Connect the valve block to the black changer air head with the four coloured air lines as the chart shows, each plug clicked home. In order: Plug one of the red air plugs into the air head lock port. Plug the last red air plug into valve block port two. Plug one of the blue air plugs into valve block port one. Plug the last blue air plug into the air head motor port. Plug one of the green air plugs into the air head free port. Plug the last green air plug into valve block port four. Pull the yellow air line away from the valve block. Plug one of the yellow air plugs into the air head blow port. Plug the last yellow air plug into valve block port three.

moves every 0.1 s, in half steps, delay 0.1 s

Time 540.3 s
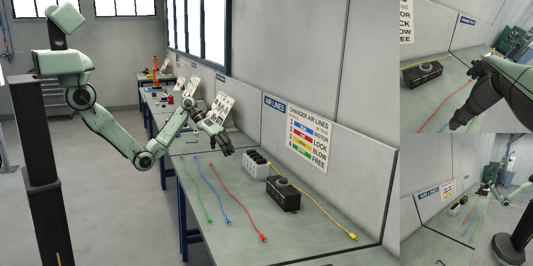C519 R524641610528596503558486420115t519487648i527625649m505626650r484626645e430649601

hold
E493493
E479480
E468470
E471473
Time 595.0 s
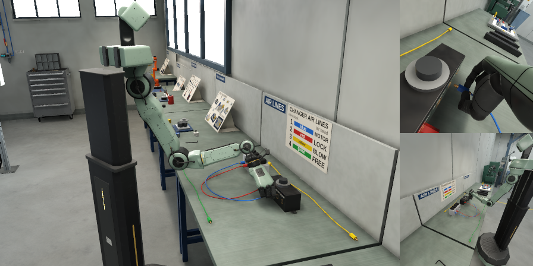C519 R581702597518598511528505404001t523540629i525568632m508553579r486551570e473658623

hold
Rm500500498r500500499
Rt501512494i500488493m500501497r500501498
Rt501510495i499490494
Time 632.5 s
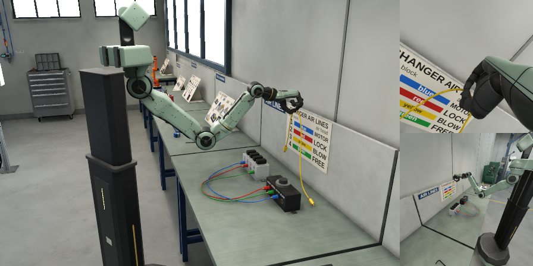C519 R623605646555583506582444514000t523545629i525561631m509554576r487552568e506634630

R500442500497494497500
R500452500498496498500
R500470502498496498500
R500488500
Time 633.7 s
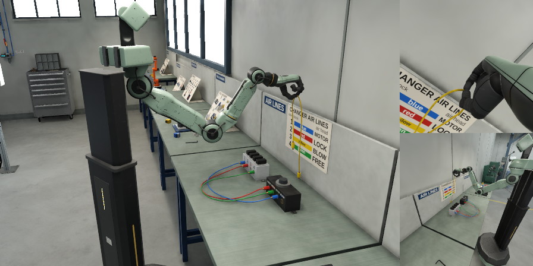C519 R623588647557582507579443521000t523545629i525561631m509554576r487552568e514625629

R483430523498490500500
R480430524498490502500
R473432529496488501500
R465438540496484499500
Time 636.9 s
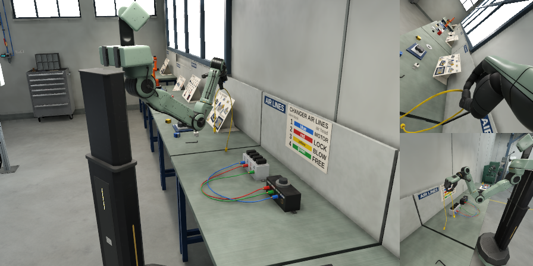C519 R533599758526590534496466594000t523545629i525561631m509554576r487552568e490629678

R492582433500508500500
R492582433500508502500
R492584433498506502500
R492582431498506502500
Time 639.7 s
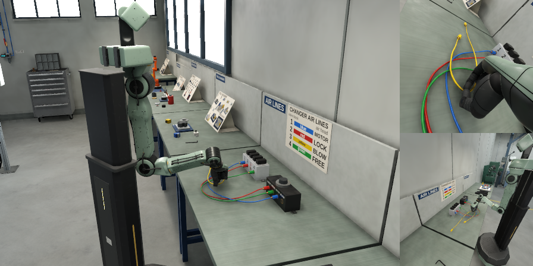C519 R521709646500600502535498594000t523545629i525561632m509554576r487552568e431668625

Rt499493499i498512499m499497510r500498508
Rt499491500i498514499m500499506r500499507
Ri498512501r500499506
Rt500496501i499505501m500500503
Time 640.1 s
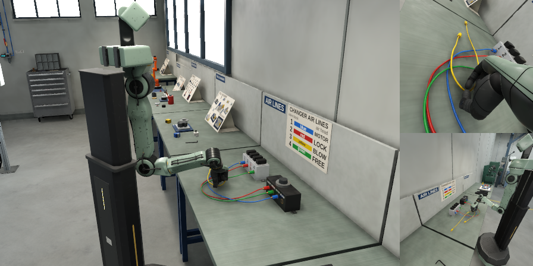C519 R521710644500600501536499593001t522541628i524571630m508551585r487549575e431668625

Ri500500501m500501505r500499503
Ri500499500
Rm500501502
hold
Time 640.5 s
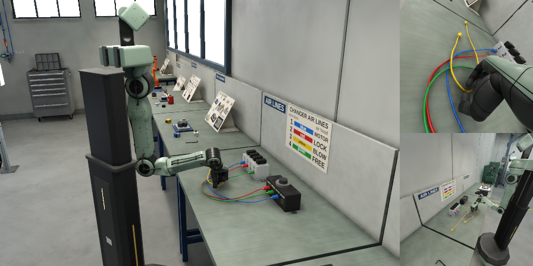C519 R521710644500600501536499593008t522537629i524576631m508552589r487548580e431668625

hold
R500482500t500496500i499504500
R503464507500502502500t500498500i500502500
R509456533503510507500t500495500i499505500
R518456561506520511500t500496500i499504500
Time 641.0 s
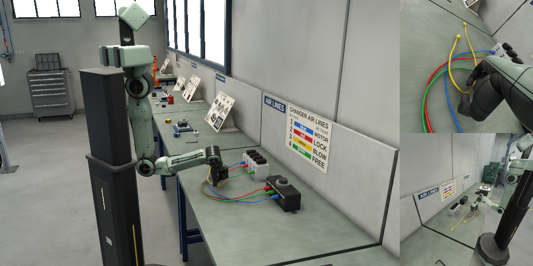C519 R521706645500600501536499593012t522535629i523578630m508553590r487548580e432668625

R526464581508528512500
R528470592510532512500i500502500
R529474596512532513500
R529474596514532513500
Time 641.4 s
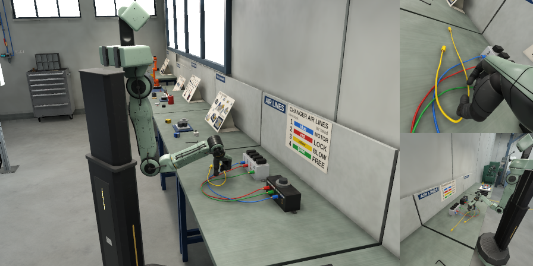C519 R525698662491599506554500584017t522531629i523582631m508553590r487548580e436667625

R526476598516534512500
R524480597514534509500
R518486596515534507500
R514490597515534505500
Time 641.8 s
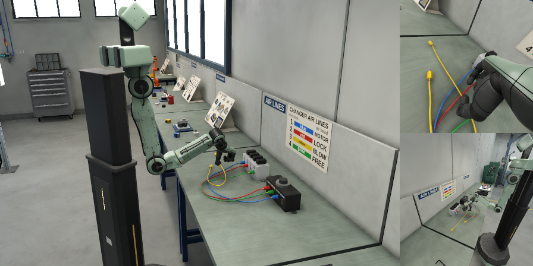C519 R530692684484597518573499568018t522531629i523582631m508553590r487548580e442667628

R506498597513536505500
R502504598511536504500
R498512598512536502500
R491518598510536500500
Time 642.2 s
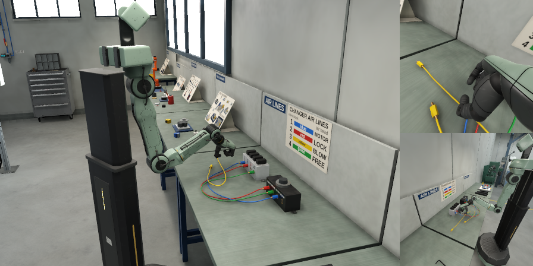C519 R532691703485594529587498549018t522531629i523582631m508553590r487548580e443667632

R484524595508536500500
R480528592508536500500
R479532592506536499500
R479534592507536497500
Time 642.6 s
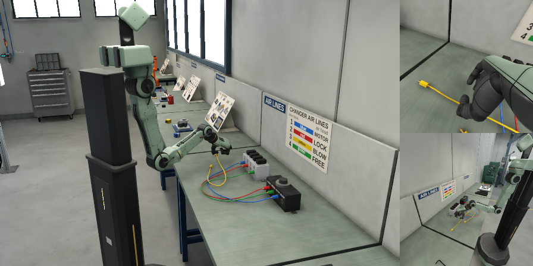C519 R529696728494592539598498520018t522531629i523582631m508553590r487548580e443666637

R477536589505534497500
R476532583504530499500
R482524566504524499500
R488516545502518500500
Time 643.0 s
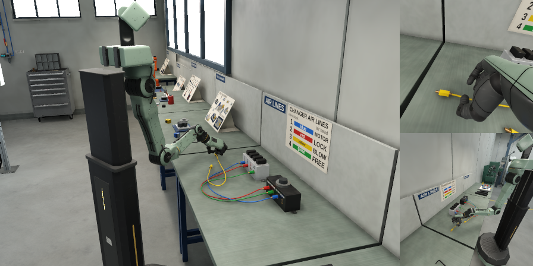C519 R524703748506590543600496494018t522531629i523582631m508553590r487548580e445664648

R493508521502510500500
hold
R500500500
hold
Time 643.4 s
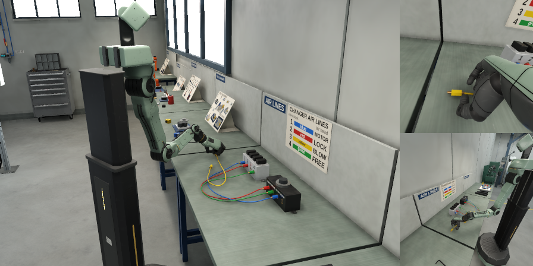C519 R522706754510590543599496486018t522531629i523582631m508553590r487548580e446662653

hold
R505508507500496500500
R509516516500494500500
R508526520500494500500
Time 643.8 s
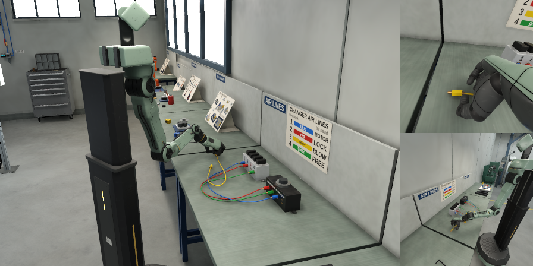C519 R523706754509590543599496487018t522531629i523582631m508553590r487548580e446662654

R506534520500494500500
R503532513
R501524506500498500500
R498514502
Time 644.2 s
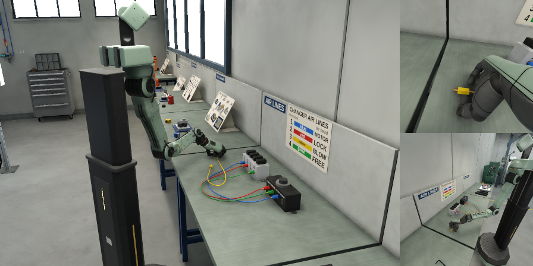C519 R524713758507590543600496491018t522531629i523582631m508553590r487548580e448661657

hold
hold
Rt499501501i500497500
Rt499504501i500495500
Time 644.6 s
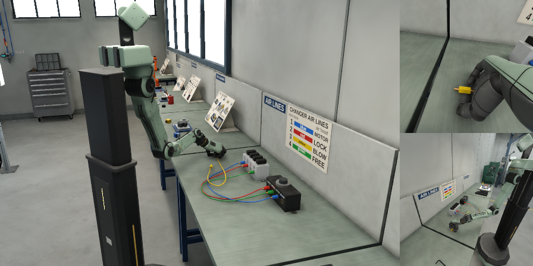C519 R524714759507590544600497491017t523532628i523582631m508553590r487548580e448661657

hold
Ri501495500
Ri501495500
Ri501495500
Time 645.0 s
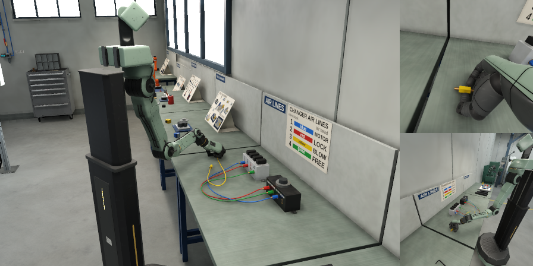C519 R524714759507590544600497491011t523535628i523577631m508553590r487548580e448661657

Rt499502501i501495500
Rt499503501i500495500
Rt499503501i500495500
Rt499500500i500498499
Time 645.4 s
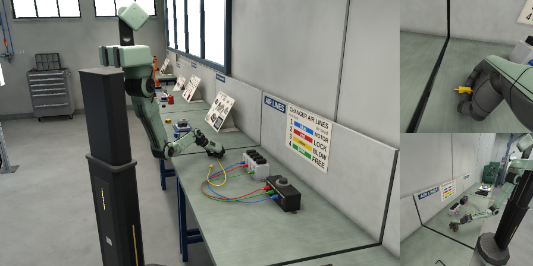C519 R524714759507590544600497491006t524537628i524571631m508553590r487548580e448661657

Rt500508497i502492495m500500498r500500498
Rt500515493i503486491m500499496r500500496
Rt501519491i504483489
Ri503485492m500500496r500500496
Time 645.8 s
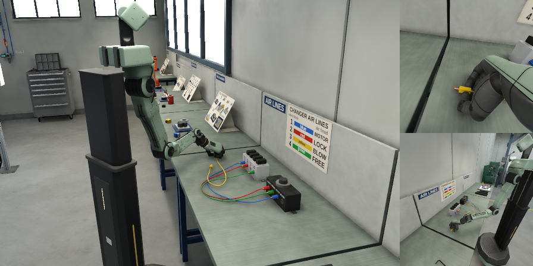C519 R524714759507590544600496491003t524538627i525568629m508553588r487548578e448661657

Rt501519491i503484492m500500496r500500497
Rm500500496r500500497
R500508498t501519491m500500496r500501497
R500502498m500500496r500501497
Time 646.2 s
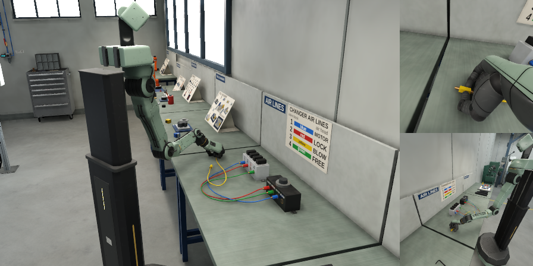C519 R524714759507590544600496491002t524539628i525568629m508552583r487548574e448661657

R500486498
R502468488500502500500m500500497r500501497
R506454462500508502500t501516491i502486492m500501497r500501497
R510452435500512502500t500512494i501490495m500501497r500501497
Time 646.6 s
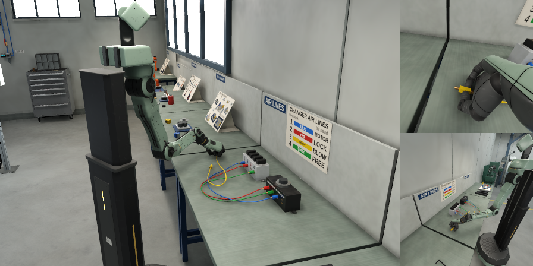C519 R524712758507590543600496491002t524539628i526568630m508552579r487549571e448661656

R512462415498516502500t501513493i502489494m500501498r500501498
R516472403497520503500t501515492i503487493m500501499r500502499
R517476401497520503500t501517491i502485491
R515474399497520503500t501519490i501483490
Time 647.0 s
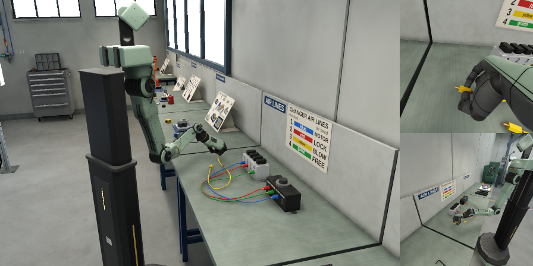C519 R527702740511590542598498479002t523539628i527568630m508554575r487551567e445664647

R515474399497520503500t502519490
R515474399497520503500t503521489i499481489
R515476399497520503500
R517476399497520503500
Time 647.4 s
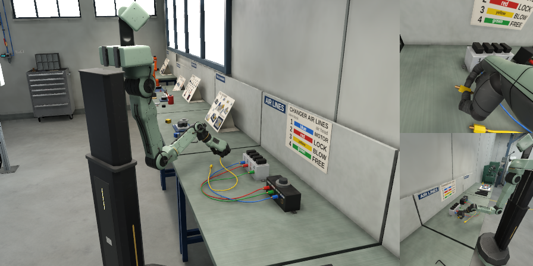C519 R531696718514591539594500465002t522541628i526568631m508554575r487552567e441666638

R519478400497520503500
R520480398497520503500
R522482398497520503500
R524484399497520503500
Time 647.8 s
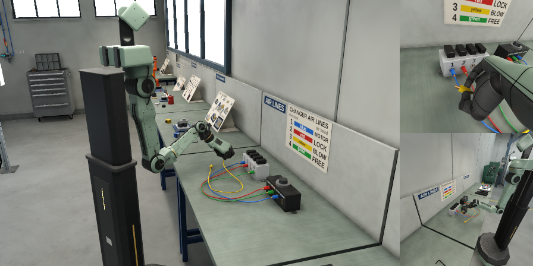C519 R536691696517592536587502451001t522541628i526568632m508554575r487552567e438667631

R526486397497522503500
R528488398497522503500
R530490398497520503500
R531494400497520503500
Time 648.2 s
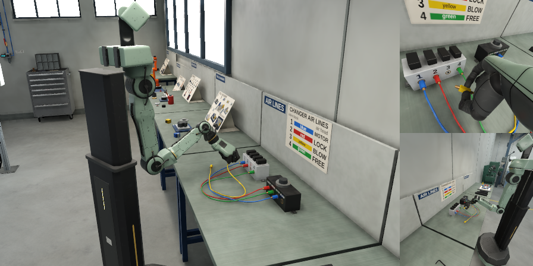C519 R542687674520592532579505439001t522541628i526568632m508554575r487552567e436667629

R533496401497522503500
R535498401497522503500
R537502402499520504500
R537504402499522504500
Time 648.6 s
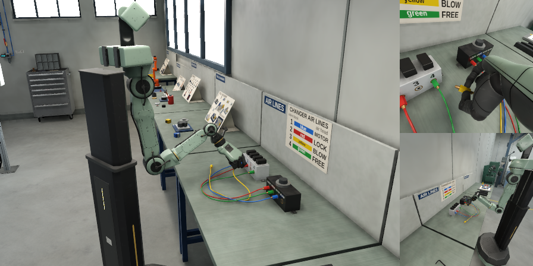C519 R550686652521593529569507428001t522541628i526568632m508554575r487552567e439667628

R540506400497522503500
R541508402498520502500t504520489i503480487
R543510405500520502500
R543512405499520504500
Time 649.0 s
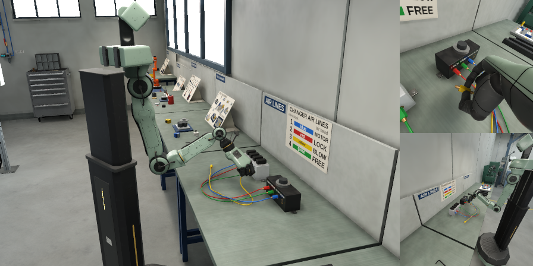C519 R559688630523594526557509418001t523541628i525568632m508554575r487552567e447666627

R545512403497520503500
R545512403498522502500
R543512405500522502500
R543512405499520504500
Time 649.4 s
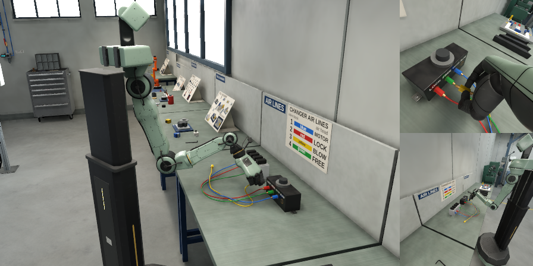C519 R569691609524594523543510411001t524541628i524568632m508554575r487552567e458664624

R545512405499520504500
R544522417499518506500
R541540443495512513500
R533548468494504517500
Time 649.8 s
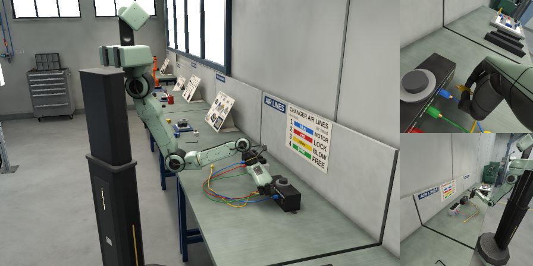C519 R579694590523595520530513405001t524541628i524568632m508554575r487552567e471659619

R522544490495500515500
R512530501494500509500
R506514501495500503500
Rt503519490i504481488
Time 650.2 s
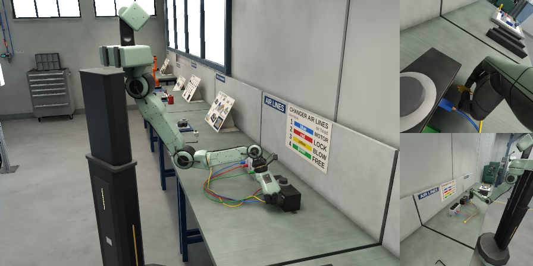C519 R584704586513598516527513405001t524541628i524568632m508554575r487552567e480655617

R500498500500500500500t502515493i503485491r500500499
Rt502510495i502489493m500501499
Rt501509496i501490494
hold
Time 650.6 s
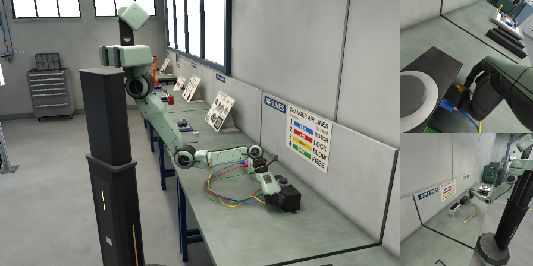C519 R584704586512598516527512404001t524541628i527568632m508554575r487552567e480654617

R500500500m500499501r500500501
R506500501
R512500501
R516500501
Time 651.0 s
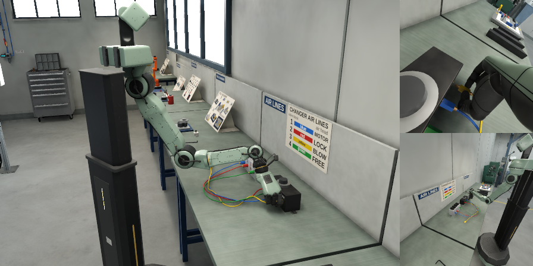C519 R585704586512598516527512404002t524540629i524568632m508554575r487552567e481654617

R516498503
hold
R507498504t502511495i502489494
Rt503513494i503487492
